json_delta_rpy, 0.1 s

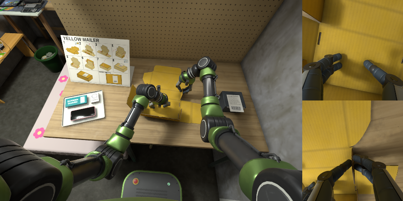R 654 -154 55, -5 6 -100, -11 -99 -5, 0, tips 0 -8 146, 12 9 148, -12 9 147. L 550 -11 22, 21 1 -98, 4 -100 0, 50, tips 0 34 145, 12 -33 147, -12 -31 146. Base. Camera 98 3 829, 52 4 -86, 7 -100 0

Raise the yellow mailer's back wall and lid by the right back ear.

{"right": {"position": {"x": -8.2, "y": 0.7, "z": 3.4}, "rotation": {"roll": -0.3, "pitch": -3.3, "yaw": 0.0}, "thumb": {"thumb_x": 0.0, "thumb_y": 5.7, "thumb_z": -2.2}, "index": {"index_x": 0.0, "index_y": -4.1, "index_z": -1.2}, "middle": {"middle_x": 0.0, "middle_y": -1.3, "middle_z": -1.3}}, "left": {"grip": 0.48}}
